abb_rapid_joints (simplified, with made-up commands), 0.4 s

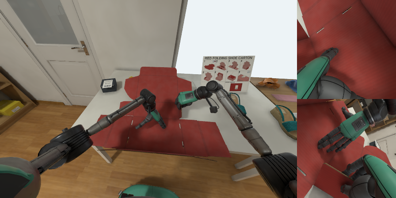R joints 42 27 -29 79 71 -78 -83, 561 -133 886, 32 5 -95, -12 99 1, 0, tips 12 39 124, 26 52 124, 3 50 125, -12 49 121, -28 49 109. L joints 45 18 -53 84 46 -92 -34, 454 62 819, -7 48 -88, -14 86 48, 96, tips 65 30 103, 27 -146 94, 16 -159 93, -17 -144 97, -39 -123 85. Torso joints 296. Base. Head 7 39. Camera 115 11 1357, 72 10 -69, 12 -99 -1
T_ROB_R: MoveAbsJ [42.0,26.6,-28.7,79.0,71.3,-77.8,-82.8], v10, fine, tool0;
T_ROB_R: g_MoveTo 0.0;
T_ROB_R: Set_thumb [12.4,38.6,124.4];
T_ROB_R: Set_index [26.1,51.6,124.4];
T_ROB_R: Set_middle [2.6,50.0,124.7];
T_ROB_R: Set_ring [-12.4,49.4,121.1];
T_ROB_R: Set_little [-28.0,49.1,109.2];
T_ROB_L: MoveAbsJ [45.1,17.7,-52.6,84.4,46.3,-91.5,-33.5], v10, fine, tool0;
T_ROB_L: g_MoveTo 96.0;
T_ROB_L: Set_thumb [65.3,30.5,102.6];
T_ROB_L: Set_index [27.2,-146.1,94.0];
T_ROB_L: Set_middle [15.5,-159.2,93.0];
T_ROB_L: Set_ring [-17.5,-144.4,97.1];
T_ROB_L: Set_little [-38.7,-122.9,84.8];
Set_torso [296.5];
Set_base [0.0,0.0,0.0];
Set_head [7.1,39.2];

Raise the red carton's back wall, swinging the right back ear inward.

T_ROB_R: MoveAbsJ [33.6,29.4,-28.9,88.6,70.4,-77.7,-74.1], v200, fine, tool0;
T_ROB_R: Set_thumb [19.0,73.9,105.3];
T_ROB_R: Set_index [19.9,37.4,117.1];
T_ROB_R: Set_middle [4.6,40.5,119.8];
T_ROB_R: Set_ring [-11.7,46.6,119.9];
T_ROB_R: Set_little [-27.9,49.0,109.2];
T_ROB_L: MoveAbsJ [46.3,16.2,-54.2,81.2,44.6,-92.7,-32.8], v40, fine, tool0;
T_ROB_L: Set_thumb [64.9,31.2,103.3];
T_ROB_L: Set_index [27.1,-145.7,94.5];
T_ROB_L: Set_middle [2.9,-149.1,106.2];
T_ROB_L: Set_ring [-17.8,-145.1,97.1];
T_ROB_L: Set_little [-39.0,-123.5,84.3];
Set_torso [295.6];
Set_base [-0.1,-0.1,0.0];
